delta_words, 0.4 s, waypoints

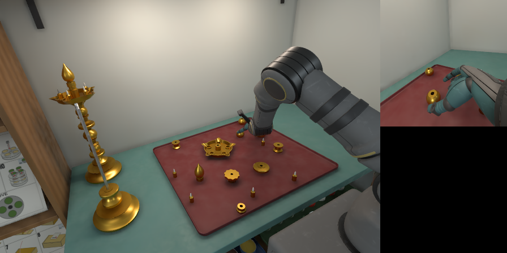R 199 462 806, -47 64 61, 80 0 61, 42, tips 13 2 105, 12 77 105, 6 37 62. Base. Camera 1378, -5 47 88, 100 10 0

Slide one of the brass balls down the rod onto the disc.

R down 7 away 1 tipaway 0 close 1t500500500i500500500m500500499 B500500500
